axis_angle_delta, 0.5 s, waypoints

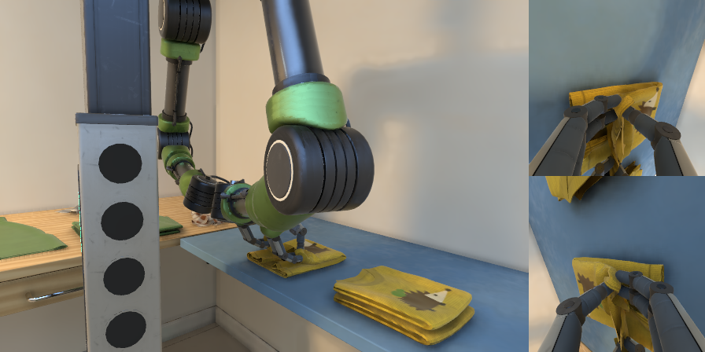R 281 -33 849, 57 6 -82, -81 -9 -57, 0, tips 0 -8 145, 12 6 146, -12 6 146. L 261 93 850, 57 6 -82, 82 9 57, 0, tips 0 10 144, 12 -2 145, -12 -4 146. Base. Camera -178 -701 1133, 48 87 -12, 88 -48 2

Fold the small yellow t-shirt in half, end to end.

right position: -0.3 0.0 -0.1; thumb: 0.0 -0.6 -0.2; index: 0.0 0.9 0.0; middle: 0.0 0.8 -0.1
left position: -0.3 0.0 -0.1; rotation: 0.08 1.00 0.06 0.2; thumb: 0.0 0.5 -0.1; index: 0.0 -1.2 0.0; middle: 0.0 -1.0 0.0
base: 0.0 0.0 0.0
